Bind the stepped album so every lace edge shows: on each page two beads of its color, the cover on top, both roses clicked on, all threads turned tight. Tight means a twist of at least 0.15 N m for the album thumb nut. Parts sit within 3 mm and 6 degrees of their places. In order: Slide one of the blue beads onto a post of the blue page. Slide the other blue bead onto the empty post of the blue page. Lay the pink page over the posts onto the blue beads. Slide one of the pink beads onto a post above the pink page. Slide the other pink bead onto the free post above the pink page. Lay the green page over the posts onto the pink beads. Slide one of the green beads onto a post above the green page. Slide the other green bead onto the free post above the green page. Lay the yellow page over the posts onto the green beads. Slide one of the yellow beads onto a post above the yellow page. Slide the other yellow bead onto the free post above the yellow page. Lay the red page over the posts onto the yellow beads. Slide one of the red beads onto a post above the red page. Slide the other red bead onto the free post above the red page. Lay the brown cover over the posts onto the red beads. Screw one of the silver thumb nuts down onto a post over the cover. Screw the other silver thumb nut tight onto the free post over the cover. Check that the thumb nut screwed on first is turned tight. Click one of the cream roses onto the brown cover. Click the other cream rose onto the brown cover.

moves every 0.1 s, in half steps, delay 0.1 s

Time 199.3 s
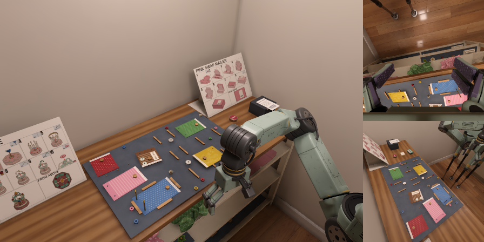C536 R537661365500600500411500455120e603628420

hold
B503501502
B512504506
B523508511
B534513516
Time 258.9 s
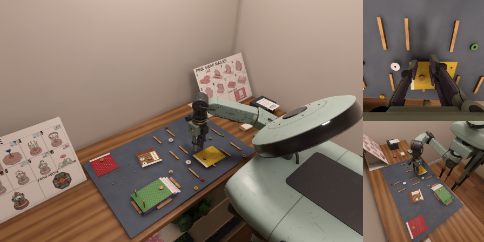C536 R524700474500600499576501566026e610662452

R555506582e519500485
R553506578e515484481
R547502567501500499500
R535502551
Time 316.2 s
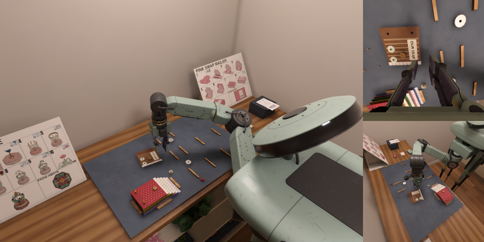C536 R478696465501600499591500541026e564661467

R507512609e503500500
R507512612503502500500e496486496
R505510613503502500500e486492498
R504510612501504501500
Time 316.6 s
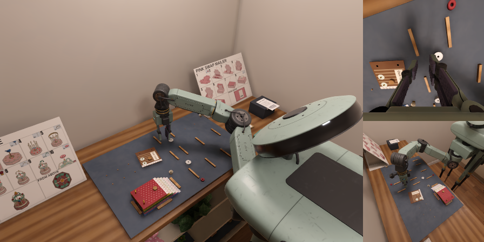C536 R479698489501600499592500540026e564661467

R504512609
R504512606503502500500
R501508588503502500500
R500506568
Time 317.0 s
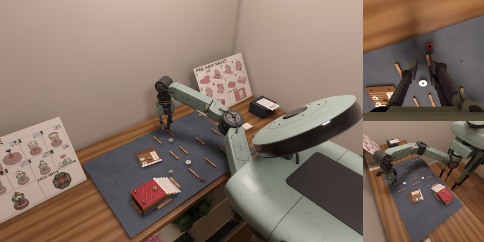C536 R481701515501600498593500537026e553663467

R499504537
hold
R497498500
hold
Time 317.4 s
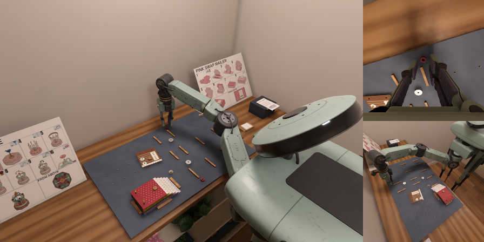C536 R481701519500600499593500537026e550664467

hold
hold
R499516501
R499532501
R500534500
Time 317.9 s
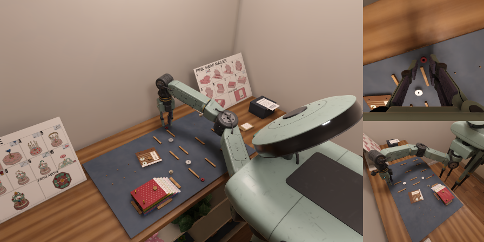C536 R481702519500600500593500537026e551664467

R500524500
R500514500
R499508499
R500504500
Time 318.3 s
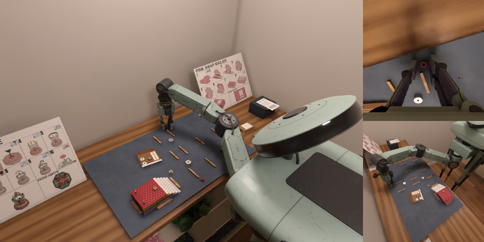C536 R481708519500600500593500537026e552667468

R500504500500500500500
R500504500500500500487
hold
hold
hold
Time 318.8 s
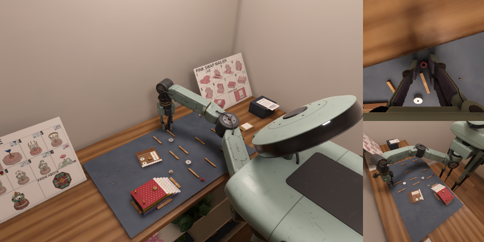C536 R481708519500600500593500537020e552667468

R500502500500500500496
hold
hold
hold
R500486500
